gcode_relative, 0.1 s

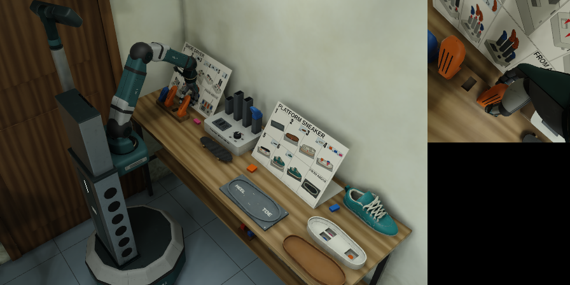R 504 131 91, -60 0 -80, 80 1 -60, 51, tips 15 14 125, 21 80 126, 4 79 125. Base. Camera -479 -1397 1370, 46 60 -66, 78 -62 -2

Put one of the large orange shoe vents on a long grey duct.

G91 G1 X0.0 Y0.0 Z0.0 A0.0 B0.0 C0.0 S38.6
M100 (thumb) 0.0 3.9 0.0
M100 (index) 0.0 -2.5 0.0
M100 (middle) 0.0 -2.5 0.0
